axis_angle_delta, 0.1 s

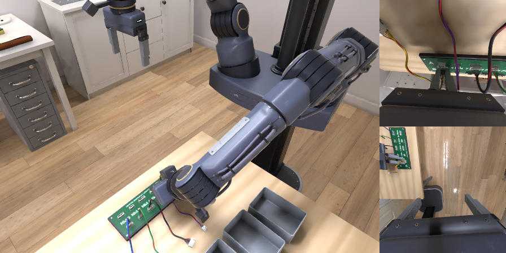R 470 -274 293, 0 0 -100, 0 -100 0, 110. L 601 -51 28, -19 -66 -73, 97 -23 -4, 12. Camera 906 283 634, -59 -46 -66, -62 78 0

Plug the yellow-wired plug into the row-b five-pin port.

right position: 0.0 0.0 0.0
left position: -0.2 0.0 -0.7; rotation: 0.93 -0.16 0.33 2.9; gripper: 0.7
